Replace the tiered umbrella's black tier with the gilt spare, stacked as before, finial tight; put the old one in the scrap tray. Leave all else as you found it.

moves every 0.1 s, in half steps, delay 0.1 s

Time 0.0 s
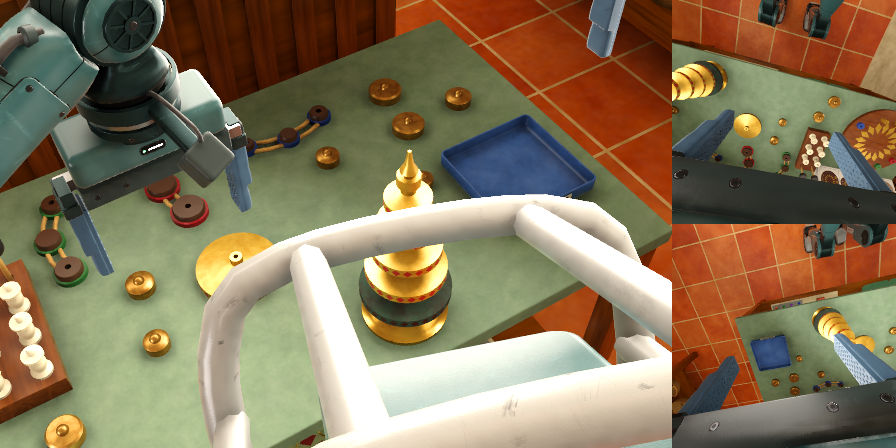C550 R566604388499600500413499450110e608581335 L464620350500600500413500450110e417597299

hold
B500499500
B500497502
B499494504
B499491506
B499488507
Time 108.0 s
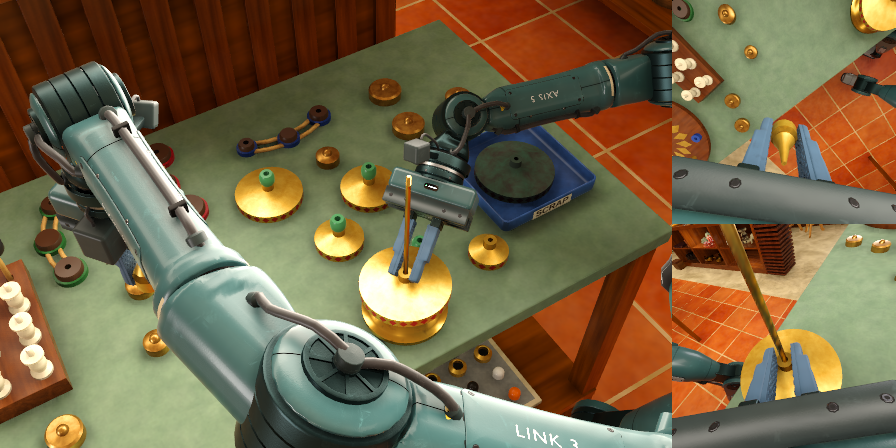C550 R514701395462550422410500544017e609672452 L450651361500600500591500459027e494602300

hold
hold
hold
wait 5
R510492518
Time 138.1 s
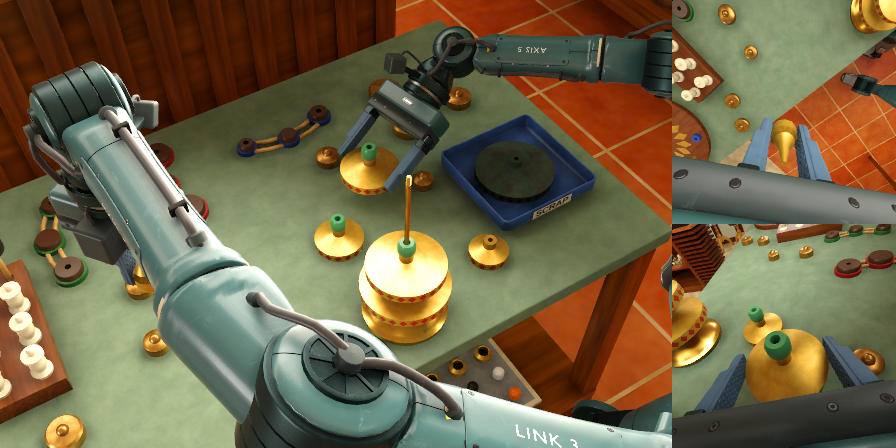C550 R504708448435551443434500575087e610669454 L450651361500600500591500459027e494602300

R510402454498486501500
R510400454500486500500
R510402452500486500500
R509402453500486500500
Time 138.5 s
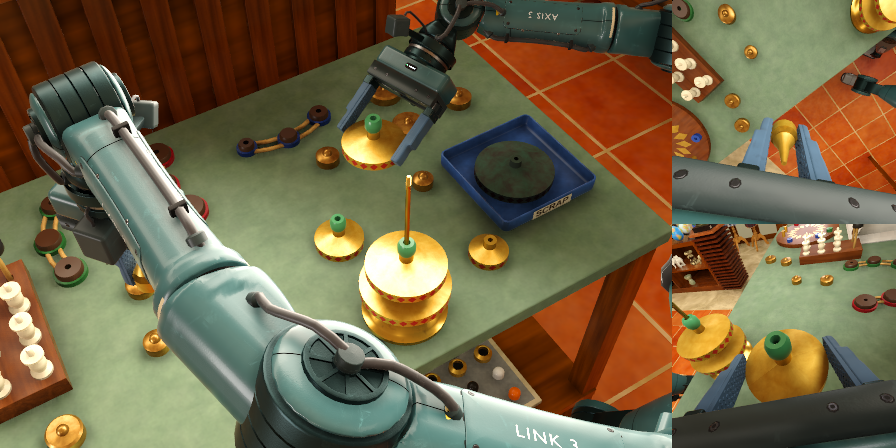C550 R506684439441550437427500569087e612662458 L450651361500600500591500459027e494602300

R510404452498486501500
R510404452498486501500
R512408443500486500500
R513416430500484500500
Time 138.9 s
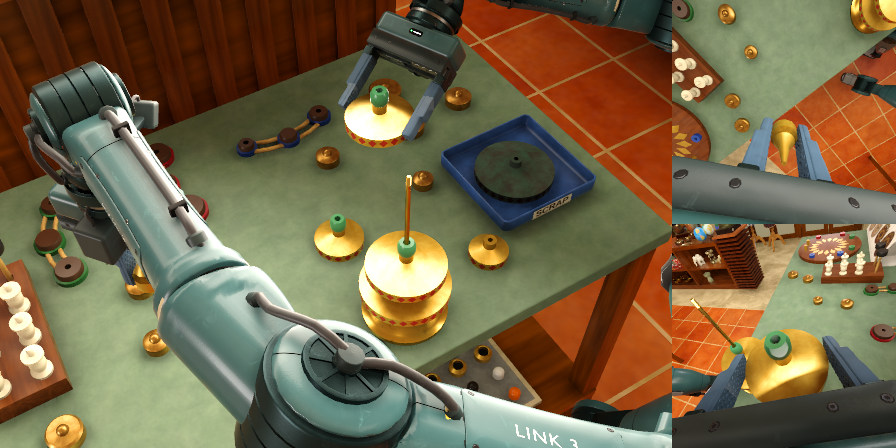C550 R507667430446550432422500562087e609656460 L450651361500600500591500459027e494602300

R517436415498484501500
R520456406498484501500
R520476399498486501500
R519490401500486500500
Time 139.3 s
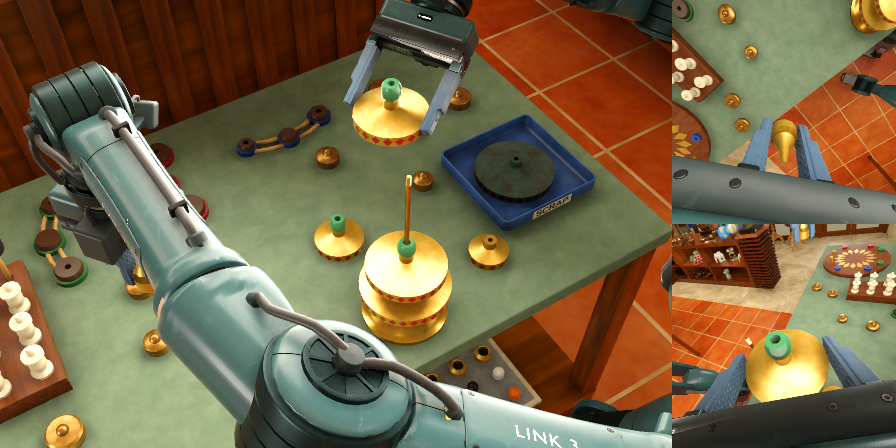C550 R511651412455550426415500552087e605652460 L450651361500600500591500459027e494602300

R516498421500488500500
R511500446
R506500474498496501500
R503500491
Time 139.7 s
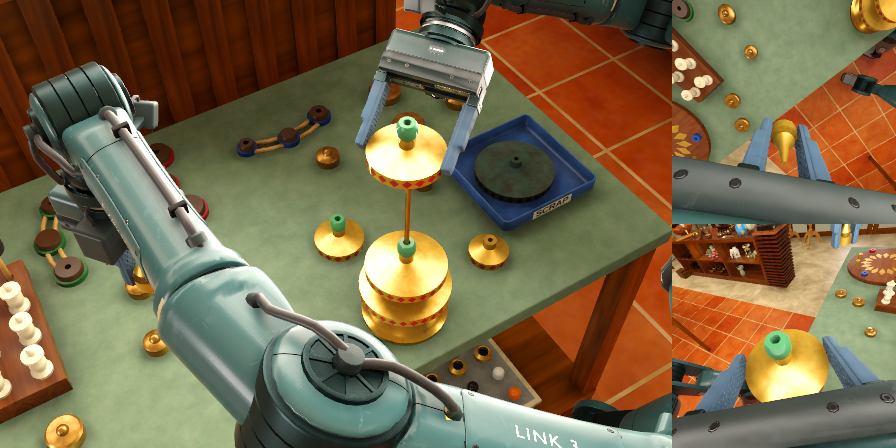C550 R514649395461550423411500545087e600653459 L450651361500600500591500459027e494602300

hold
hold
R501516502
R500532500
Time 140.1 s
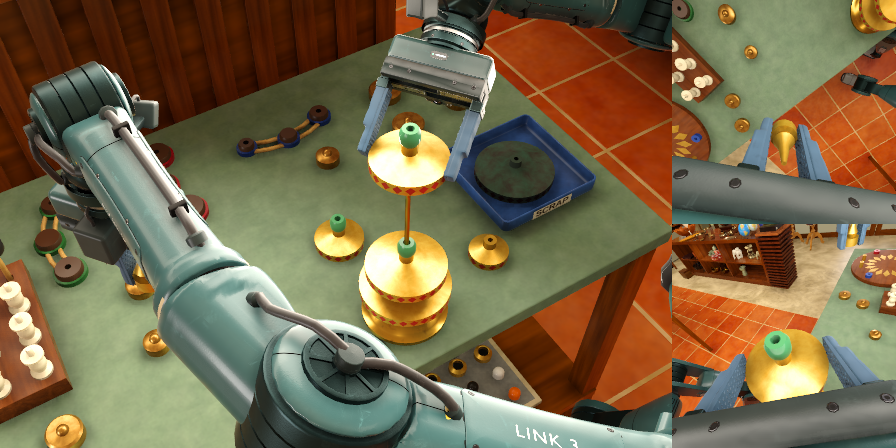C550 R514650394462550422410500544087e600653459 L450651361500600500591500459027e494602300

R500536500
R500528500
R500522500
R500518500
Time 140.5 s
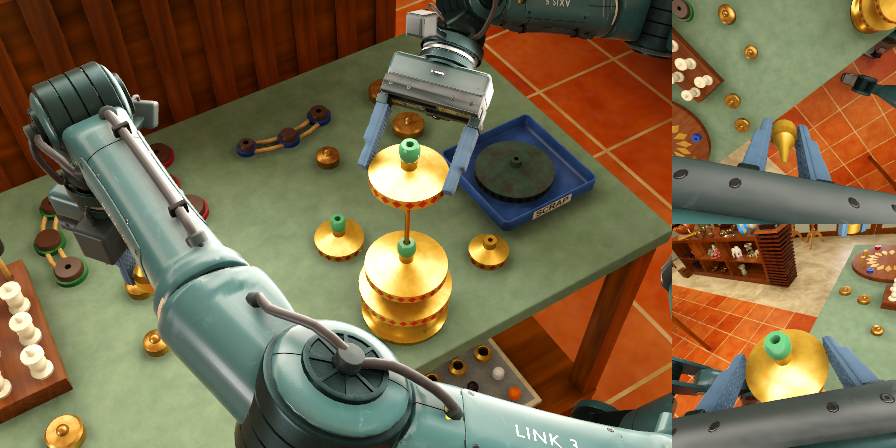C550 R514656394462550422410500544087e602656458 L450651361500600500591500459027e494602300

hold
hold
hold
R500518500e507500503
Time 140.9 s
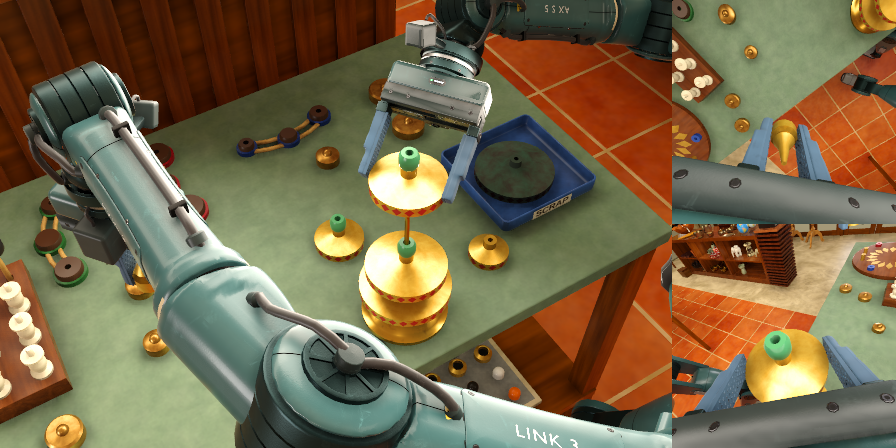C550 R514658394462550422410500544087e602657458 L450650361500600500591500459027e494602300

R500540500
R501562502
R501574502
R500582500
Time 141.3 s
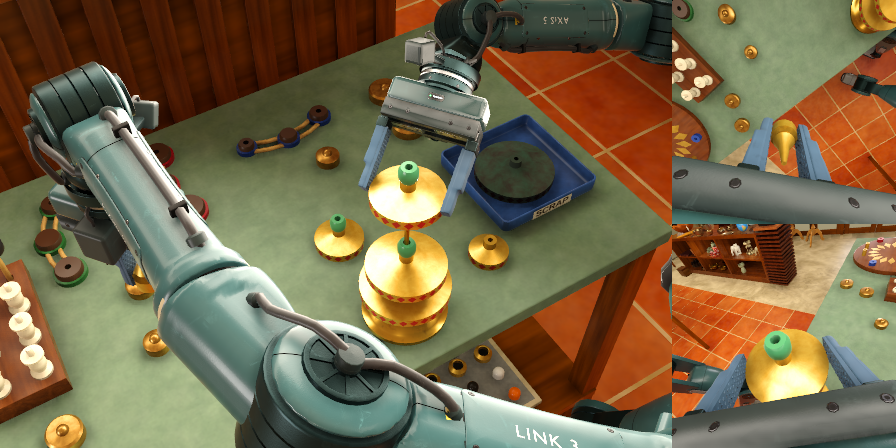C550 R514666394462550422410500544087e604659458 L450651361500600500591500459027e494602300

R500578500
R500562500
R500546500
R500530500
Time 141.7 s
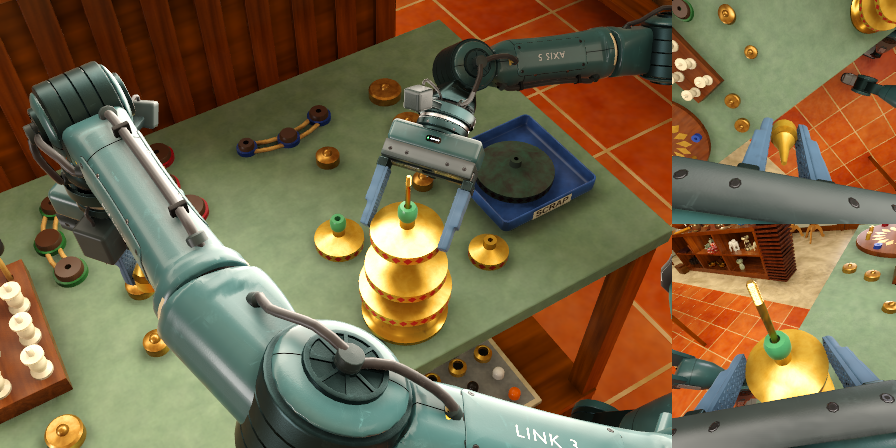C550 R514681394462550422410500544087e607665455 L450650361500600500591500459027e494602300

R500520500
R500510500
hold
hold
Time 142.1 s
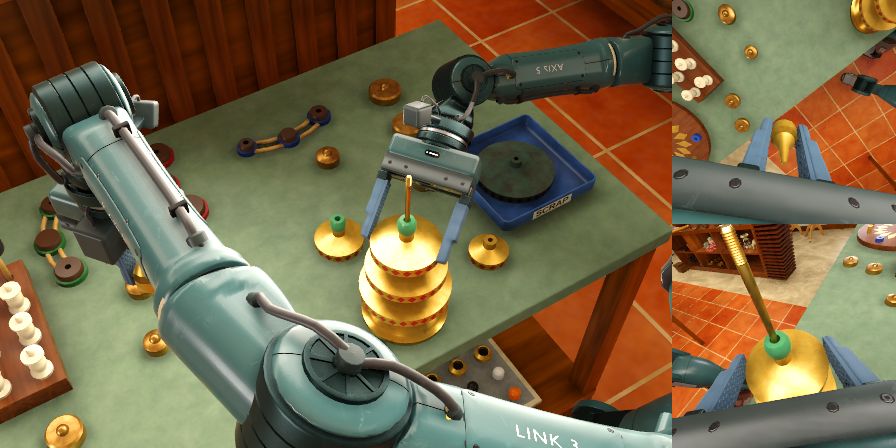C550 R514686394461550422410500544087e608667454 L450650361500600500591500459027e494602300

R500502500500500500515
hold
hold
hold
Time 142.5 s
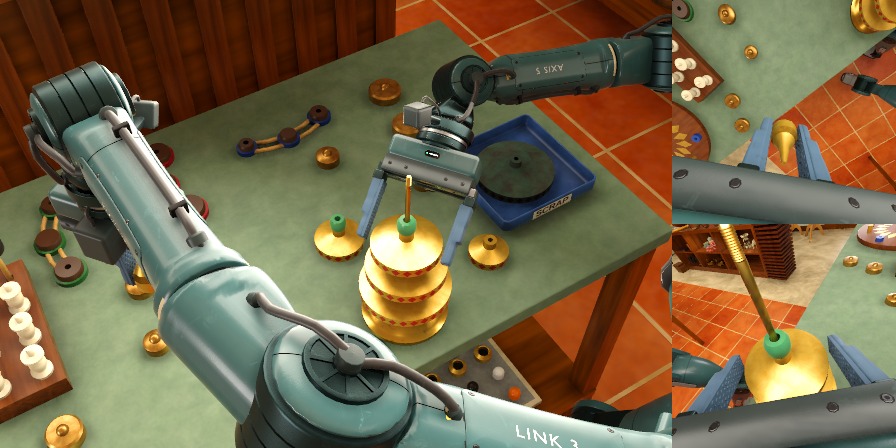C550 R514686394461550422410500544101e608667454 L450651361500600500591500459027e494602300

hold
hold
R509490516
R518482536
R528476561
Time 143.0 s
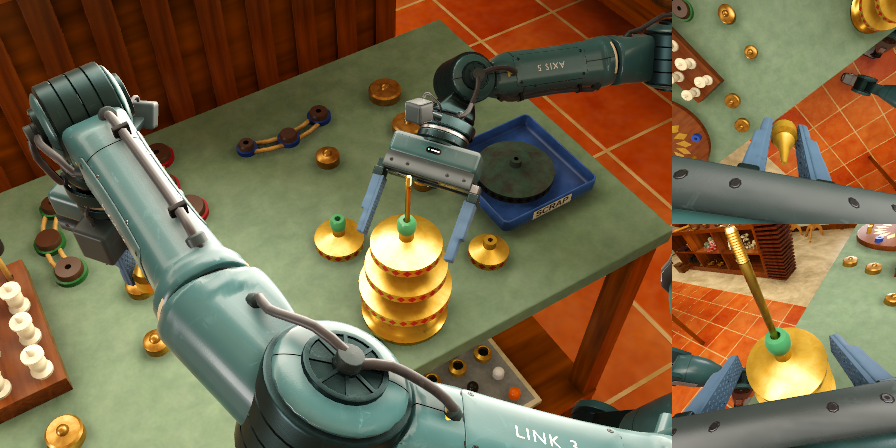C550 R515685396461550422410500544102e608667455 L450651361500600500591500459027e494602300

R531474573502500499485
R515480570502502499500
R491492557500506500500
R463522548499512498500
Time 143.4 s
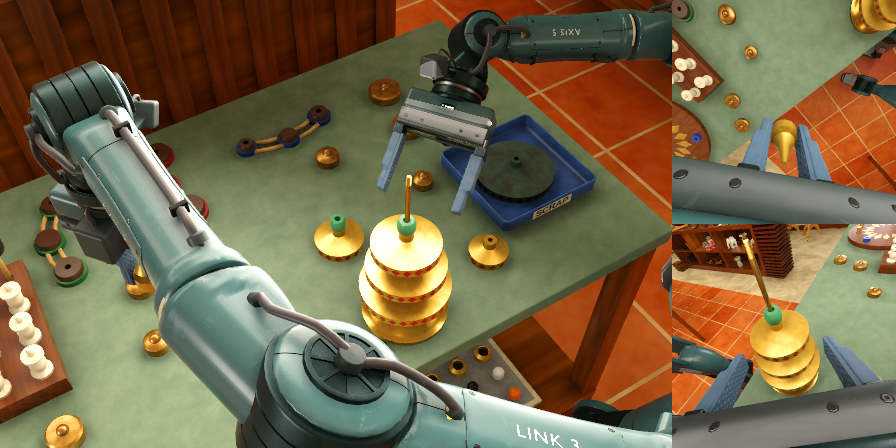C550 R519681410460550423411500546087e615663458 L450650361500600500591500459027e494602300

R444548546499516498500
R436566544500520500500
R437572546501520502500
R439572545500520500500
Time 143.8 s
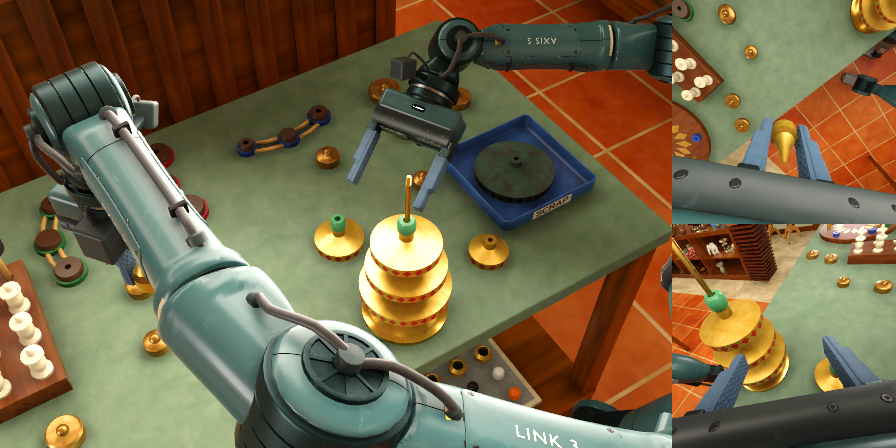C550 R508691420452550428417500556087e610666456 L450651361500600500591500459027e494602300

R442568543500518500500
R454554532502516499500
R469538522503512501500
R484518511
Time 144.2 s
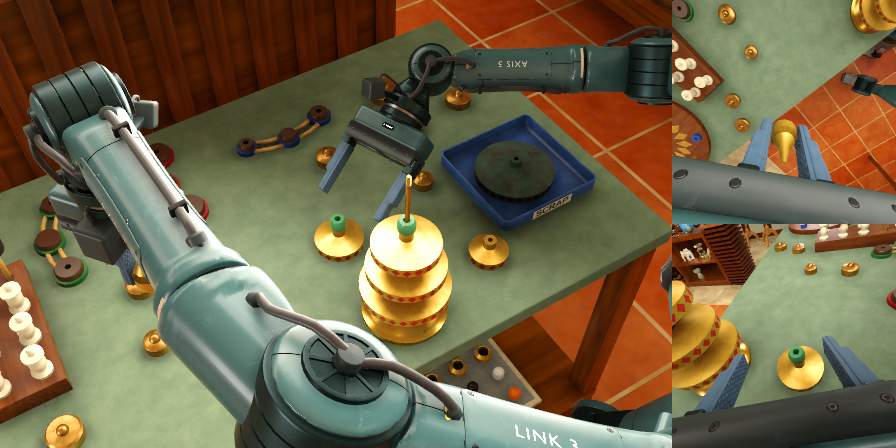C550 R498703428444550434424501565087e603670451 L450651361500600500591500459027e494602300

hold
hold
hold
R493520493
R485542486
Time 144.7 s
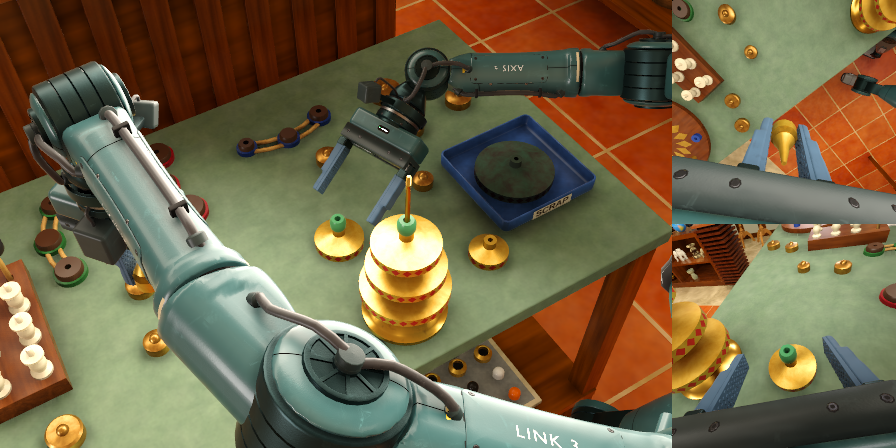C550 R496705429443550435425500566087e601671450 L450650361500600500591500459027e494602300

R484554480
R486550483
R489546488
R493538493
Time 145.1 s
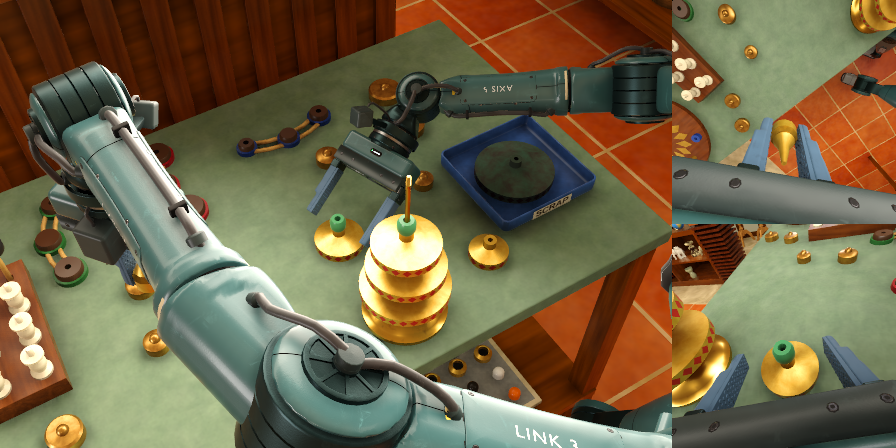C550 R493714426443550435425500566087e597674446 L450651361500600500591500459027e494602300

R497522495
hold
R500500500
hold
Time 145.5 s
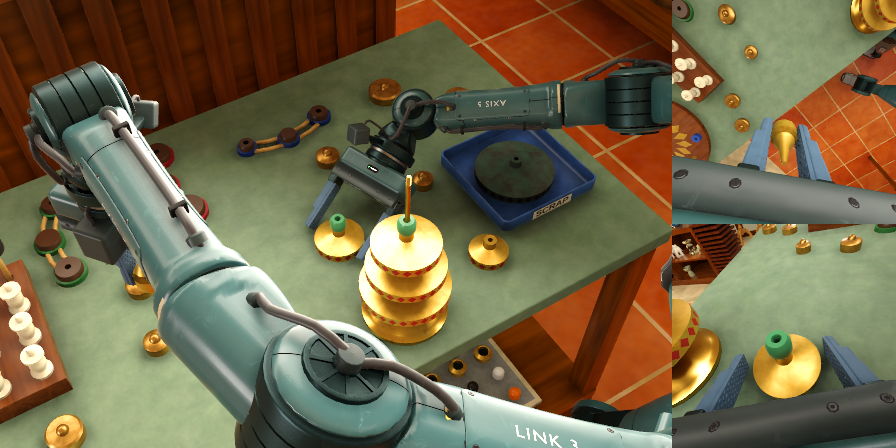C550 R492719425442550435425500566087e595676443 L450651361500600500591500459027e494602300

R500500500500500500460
R500498500500500500460
R500498500500500500460
R500500500500500500460
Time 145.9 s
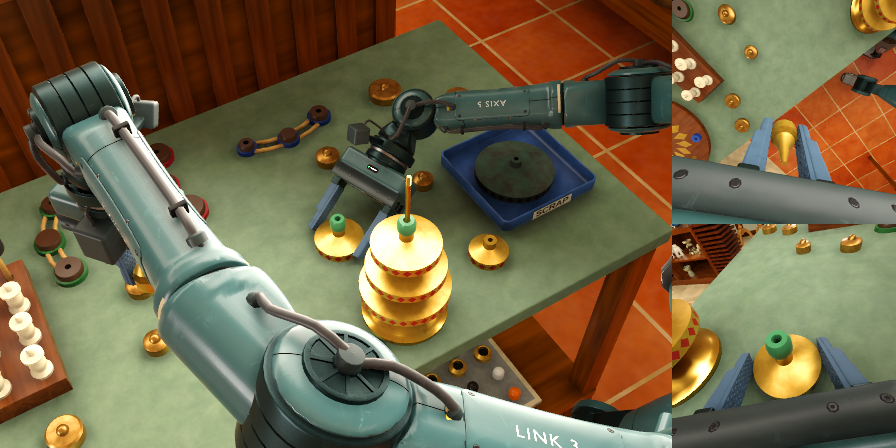C550 R492719425443550435425500566074e595676443 L450650361500600500591500459027e494602300

R500500500500500500490
R500500500499500498490
R500500500500500500490
R500500500500500500500
hold
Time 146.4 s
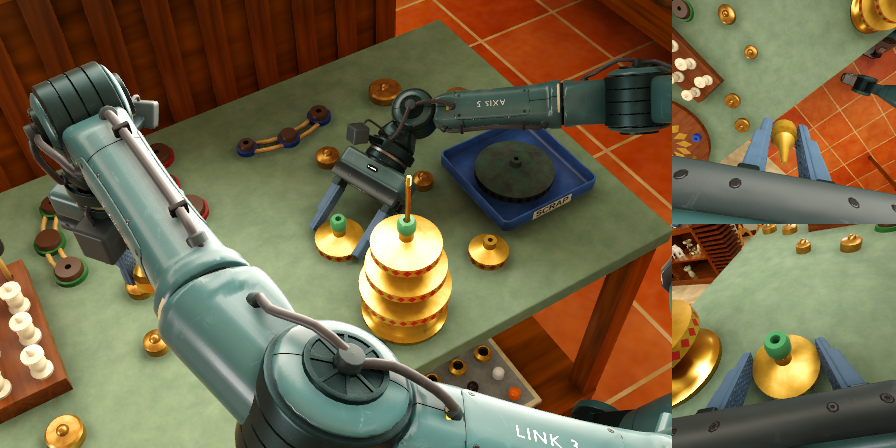C550 R492719425443550435425500566071e595676443 L450650361500600500591500459027e494602300

hold
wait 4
R500476500
R500450500
R503418498
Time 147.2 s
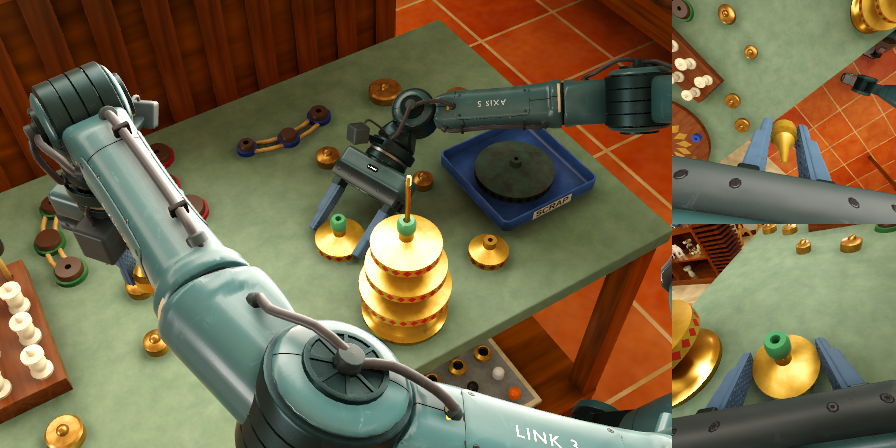C550 R492718425443550435425500566071e596675444 L450651361500600500591500459027e494602300

R508400490500496500500
R514390481500494500500
R519392472498490501500
R523394470498490501500
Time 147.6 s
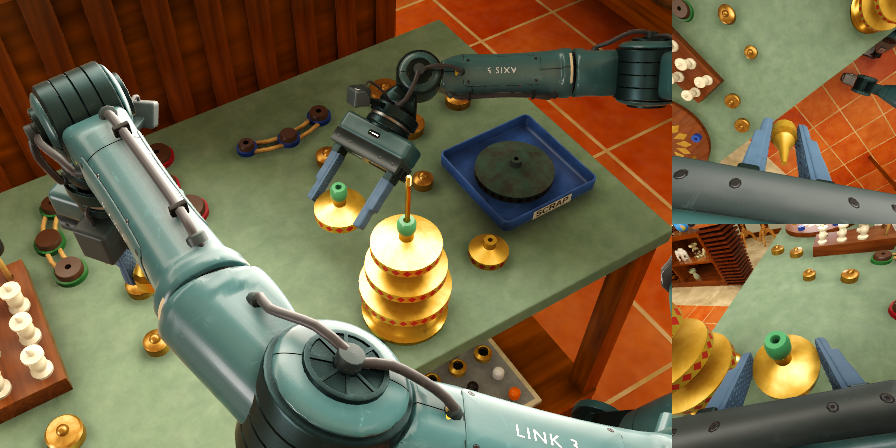C550 R493699423444551434424500565071e599669450 L450650361500600500591500459027e494602300

R523394470498490501500
R523392470500490500500
R524392468500490500500
R524394468500490500500
